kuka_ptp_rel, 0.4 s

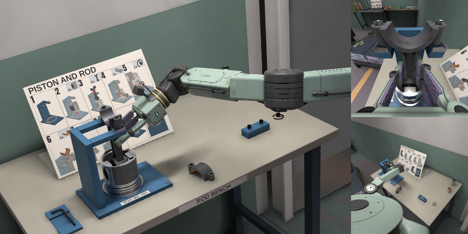R joints -64 103 103 85 142 78 -97, 854 430 934, 39 82 -42, 90 -43 -1, 24. Torso joints 610. Base. Camera -101 1444 1711, 52 -71 -47, -83 -54 -11

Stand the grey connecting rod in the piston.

PTP_REL {A1 0.17, A2 -0.79, A3 0.57, A4 -0.11, A5 0.76, A6 -0.17, A7 -0.59}
GRIP(9.7)
